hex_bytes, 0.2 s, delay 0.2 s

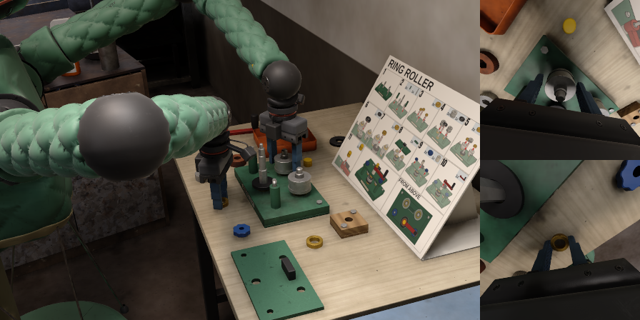R -99 686 1128, 0 100 0, -25 0 -97, 32. L 58 649 1217, -1 100 -1, 71 0 -71, 63. Camera 700, -4 46 89, 100 8 0

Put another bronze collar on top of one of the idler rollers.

8007FF800800800800FFF7FF7DC6078008008006C3
